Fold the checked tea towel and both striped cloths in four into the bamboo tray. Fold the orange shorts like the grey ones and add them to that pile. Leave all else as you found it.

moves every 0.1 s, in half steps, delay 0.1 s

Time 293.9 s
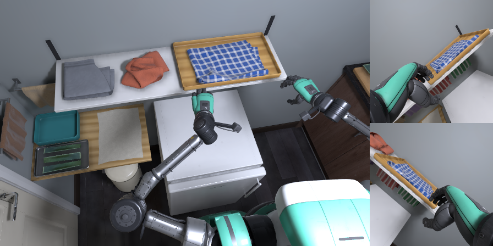C562 R610707397483591538464458583050t515515624i521579626m504580626r487580622l472582609e699712330 L527707380501591542497542409049t515486625i521421626m504421625r487420622l473418609e466699281

B500499500
B498493500
R502498499 B494483500
B491473500
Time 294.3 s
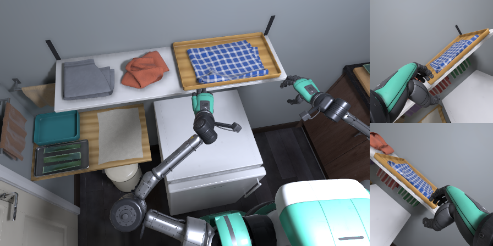C562 R610707397483591538464458583050t515515624i521579626m504580626r487580622l472582609e700712330 L527707380501591542497542409049t515486625i521421626m504421625r487420622l473418609e467699281

B490469500
B490471500
B493478500
hold
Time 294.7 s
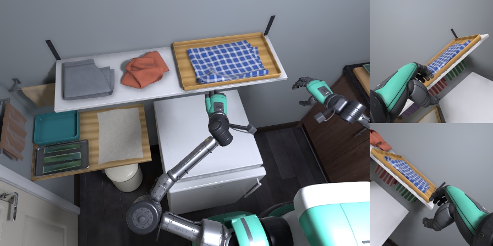C562 R625707395483591538464458583050t515515624i521579626m504580626r487580622l472582609e712711328 L541707378501591542497542409049t515486625i521421626m504421625r487420622l473418609e479699279

L479504501501500497500
hold
hold
hold
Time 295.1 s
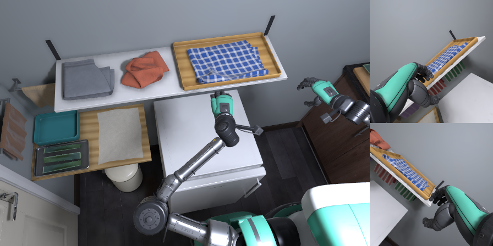C562 R626707395483591538464458583050t515515624i521579626m504580626r487580622l472582609e715712328 L542707378501591542497542409049t515486625i521421626m504421625r487420622l473418609e482699279

hold
hold
hold
hold
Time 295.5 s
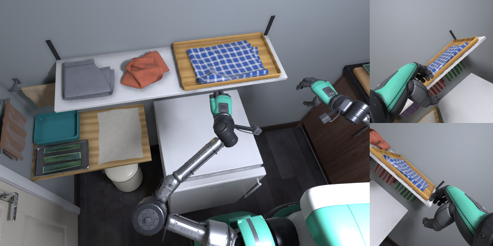C562 R627707395483591538464458583050t515515624i521579626m504580626r487580622l472582609e715711328 L543707378501591542497542409049t515486625i521421626m504421625r487420622l473418609e482699279

hold
hold
R502500499 L502500499
R506506499e498512501 L506506499e502514504
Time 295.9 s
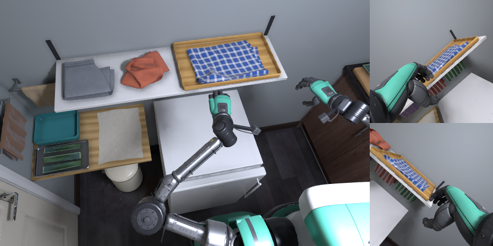C562 R625707395483591538463458583050t515515624i521579626m504580626r487580622l472582609e715712328 L542707378501591542497542409049t515486625i521421626m504421625r487420622l473418609e482699279

R504516500e495526504 L504514500e501530506
R500526500e494538505 L500526500e502542508
R496532502e494546505 L496532502e502548508
R496536500e495546504 L498538501e501548506
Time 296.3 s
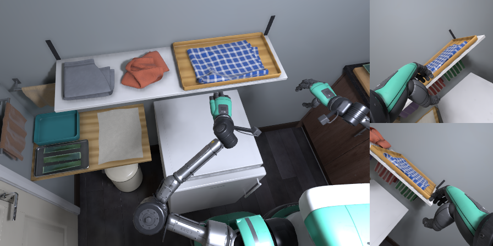C562 R626711395483591538464458583050t515515624i521579626m504580626r487580622l472582609e714716328 L543710378501591542497542409049t515486625i521421626m504421625r487420622l473418609e482704280

R500546500e497554504 L500548500e501556506
R502552499e497560504 L502552499e501564506
R502546499e497554504 L502546499e499558507
R501544502e498548505 L500542500e500552504
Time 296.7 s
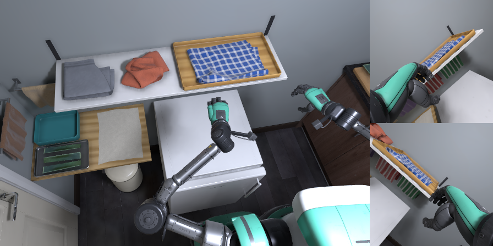C562 R626720395483591538464458583050t515515624i521579626m504580626r487580622l472582609e714727329 L543720378501591542497542409049t515486625i521421626m504421625r487420622l473418609e482716281

R501542502e496550506 L498542501e499552507
R500544500e496554506 L498546501e499554507
R497542499e495550509 L500542500e500552509
R498546501e497552508 L500544500e499554507
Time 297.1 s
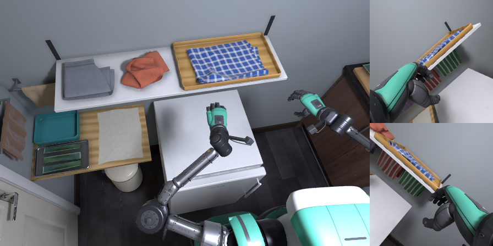C562 R626730395483591538464458583050t515515624i521579626m504580626r487580622l472582609e713738330 L543730378501591542497542409049t515486625i521421626m504421625r487420622l473418609e482727282

R500546500e497554508 L500546500e500556509
R500548500e497554508 L500548500e498556510
R500546500e497554508 L500546500e498556510
R500546500e497554508 L498548501497500499500e498556510
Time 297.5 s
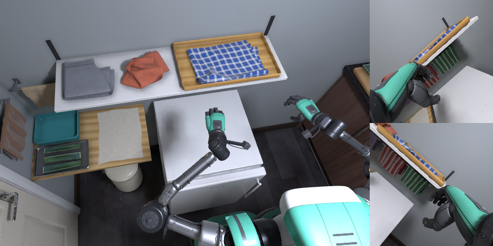C562 R626741395483591538464458583050t515515624i521579626m504580626r487580622l472582609e713752332 L543741378501591542497542409049t515486625i521421626m504421625r487420622l473418609e481742284

R500544500e498550510 L498544501e498552510
R501544502498500501500e498550510 L501544502e498552510
R501544502e496550511 L500542500e498552510
R500544500e498550510 L500544500e497552508
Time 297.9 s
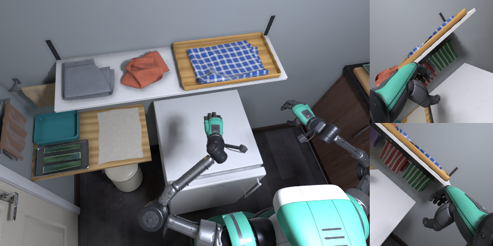C562 R626750396483591538464458583050t515515624i521579626m504580626r487580622l472582609e712760333 L542750378501591541497541409049t515486625i521421626m504421625r487420622l473418609e481750286

R500542500e498548510 L500542500e498552510
R500544500e498550510 L500544500e498552510
R500540500e497548512 L500542500e498550510
R500542500e497550512 L500542500e496552511
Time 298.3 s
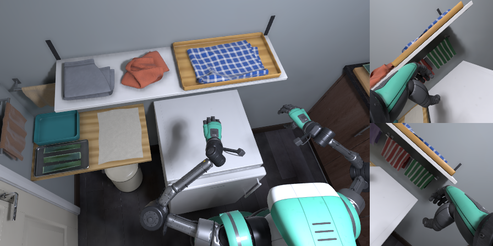C562 R626759396483591538464459584050t515515624i521579626m504580626r487580622l472582609e712771335 L542759378501591541497541409049t515486625i521421626m504421625r487420622l473418609e480761288

R500542500e497550512 L500542500e497554512
R500542500e497550512 L500542500e497552512
R500544500e498550514 L500544500e497552512
R500546500e496554515 L500546500e496556515
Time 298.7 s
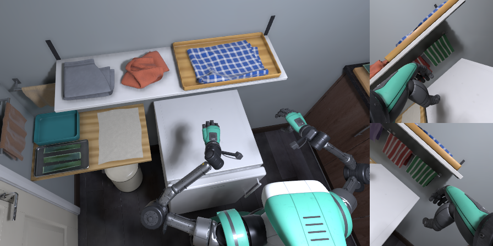C562 R626768396483591538464459584050t515515624i521579626m504580626r487580622l472582609e712782338 L542768378501591541497541409049t515486625i521421626m504421625r487420622l473418609e480772290

R500546500e494556516 L500544500e497560517
R500544500e496554515 L500544500e497558517
R501542497e495554518 L500542500e497558517
R501538497e493554521 L501538497e499558521
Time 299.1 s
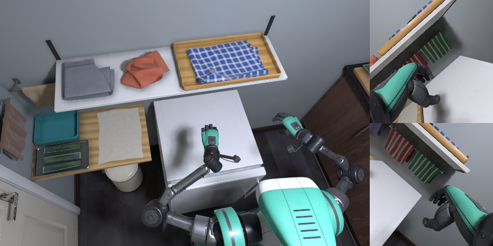C562 R626777396483591538464459584050t515515624i521579626m504580626r487580622l472582609e711793341 L542777378501591541497541409049t515486625i521421626m504421625r487420622l473418609e479784293

R501532497502500499500e490550525 L501530497e499556525
R499522498e490540525 L501522497502500499500e501548526
R499514498e491528518 L501514497e502536519
R501504497e495514507 Le503518510
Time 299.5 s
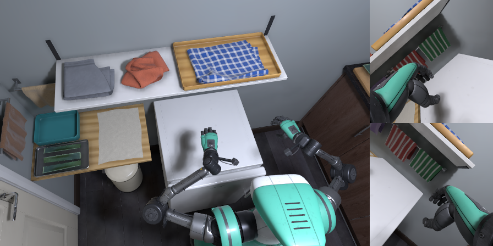C562 R626784395483591538464458583050t515515624i521579626m504580626r487580622l472582609e709803346 L543784378502591542497542409049t515486625i521421626m504421625r487420622l473418609e479796298

R503498496 L501500497501500502500
R501502497
hold
hold
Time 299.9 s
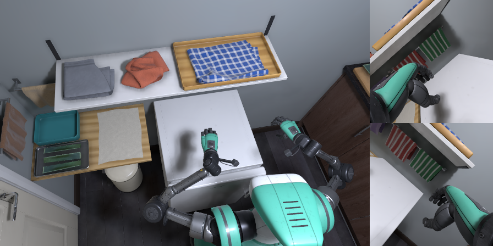C562 R626784395483591539464458583050t515515624i521579626m504580626r487580622l472582609e709805347 L543784378501590543497543410049t515486625i521421626m504421625r487420622l473418609e479798300

R499504503499500503500 L499504503500500496500
R497502504497500508500t500497500i500503500m500502500r500503500l500503500 L500502504500500491500t500503500i500497500m500497500r500498500l500497500
R496502506495502513500 L501502506500498487500
R495504509494502516500l500502500 L501502511501498484500m500498500r500498500
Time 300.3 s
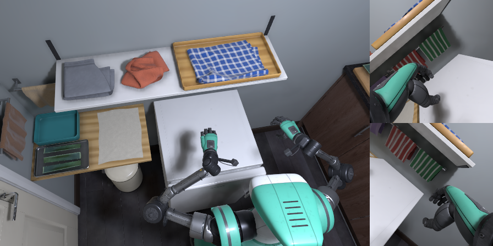C562 R626784395481591538465458583051t515514624i521580626m504580626r487580622l472583609e709806346 L543784378504590543498543410051t515486625i521421626m504420625r487420622l473418609e479798299

R495504513493502519500 L501504515501498479500
R494506514493502523500 L502506517501498475500
R491506518492502526500 L502506519500498473500
R491506518491502527500 L501506521502498472500
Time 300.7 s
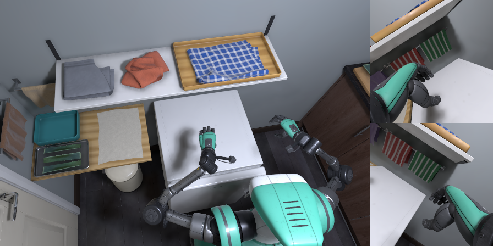C562 R624785397469589534472457586055t515512624i521582626m504581625r487582622l472585609e709809345 L543785381516589543506543410055t515488625i521418626m504418625r487418622l473416609e478800297

R492506520491502527500 L501506524502498472500
R491508522492504524500 L501506524502498472500
R490508525492504524500 L501508524500498473500
R490508525492502526500 L500508527501496475500
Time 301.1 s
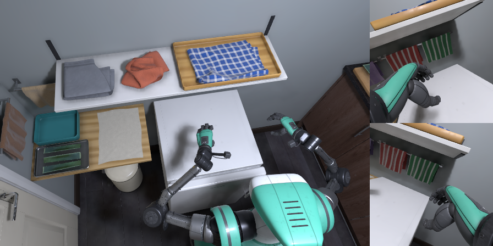C562 R622786401453583529481459589055t515512624i521582626m504581625r487582622l472585609e708814343 L544786386533583545516542411055t515488625i521418626m504418625r487418622l473416609e479803295

R490508525492502526500 L501508529503496474500
R490508525492502526500 L501508529502498472500
R488508526492504526500 L499510530502498472500
R489508528492504526500 L500510531502498472500
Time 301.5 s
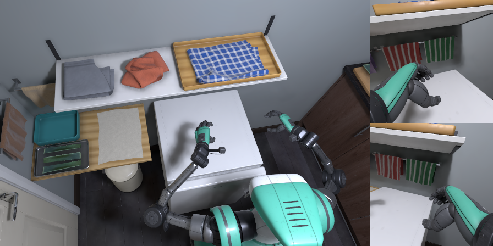C562 R619787407439575525490461592055t515512624i521582626m504581625r487582622l472585609e706820342 L545787392547575546525539411055t515488625i521418626m504418625r487418622l473416609e479808295

R488510530492502524500 L500510531502496472500
R488510530490502525500 L500510533500496473500
R488510530491502527500 L500510533501498475500
R488510530492504526500 L500510533503498474500
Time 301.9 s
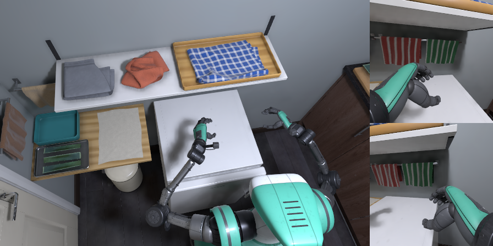C562 R616789413427564522499466594055t515512624i521582626m504581625r487582622l472585609e702825342 L545789399560564548535533412055t515488625i521418626m504418625r487418622l473416609e482813296

R488510530492504526500 L500510533502498472500
R486510531492502526500 L500510536502498472500
R487512533492502526500 L500512538500496473500
R487512533492504524500 L500512536501496475500
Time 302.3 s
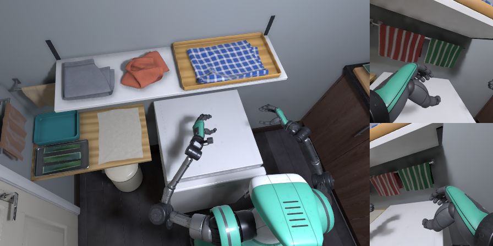C562 R613790419416551520507473596055t515512624i521582626m504581625r487582622l472585609e697831342 L546790406571550550541527413055t515488625i521418626m504418625r487418622l473416609e485819299

R493508521 L500508522501498484500
R496502506498500505500
hold
hold
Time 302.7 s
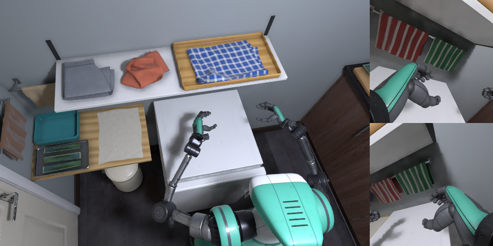C562 R611792424411542519511477597055t515512624i521582626m504581625r487582622l472585609e693835342 L546792411576541551546522414055t515488625i521418626m504418625r487418622l473416609e488823301

R500500500
hold
R501500502
L502500499
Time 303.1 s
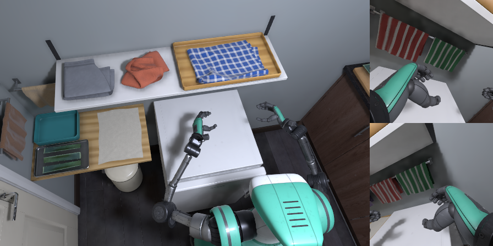C562 R611792424411542519511477597055t515512624i521582626m504581625r487582622l472585609e693835342 L546792411575541551546523414055t515488625i521418626m504418625r487418622l473416609e488823301

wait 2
L500500500
hold
Le486478494
L502500499e471450485
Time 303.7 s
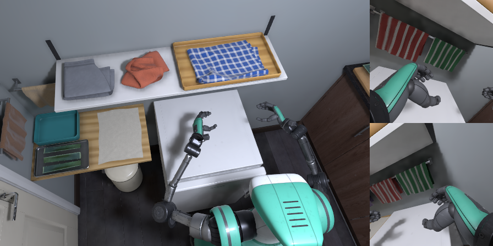C562 R611792424411542519511477597055t515512624i521582626m504581625r487582622l472585609e693835342 L546792411575541551546523414055t515488625i521418626m504418625r487418622l473416609e488823301

Le464434482
L500498500e468434484
Le473438486
Le479442488
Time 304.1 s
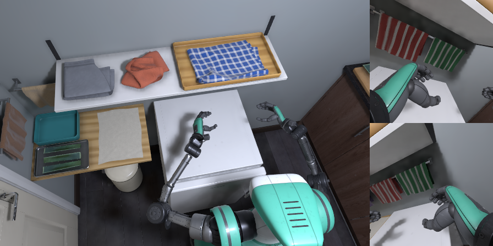C562 R611792424411542519511477597055t515512624i521582626m504581625r487582622l472585609e693834342 L546792411575541551546523414055t515488625i521418626m504418625r487418622l473416609e482812298

Le484446490
Le489454492
L501498497e492454493
Le492456493
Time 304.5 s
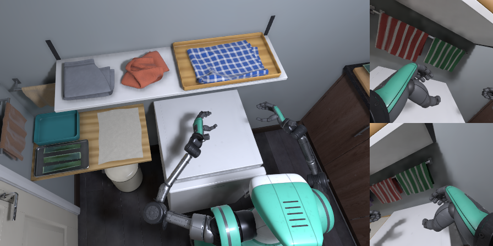C562 R611792424411542519511477597055t515512624i521582626m504581625r487582622l472585609e693834342 L546792411575541551546523414055t515488625i521418626m504418625r487418622l473416609e478801296

Le492460493
Le496464495
Le498464496
Le497466495
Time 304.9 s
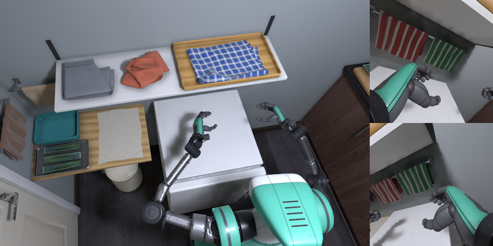C562 R611792424411542519511478597055t515512624i521582626m504581625r487582622l472585609e693835342 L546792411575541551546522414055t515488625i521418626m504418625r487418622l473416609e477792294

Le502464499
Le501466497
R500498500 Le501468497
Le503472501
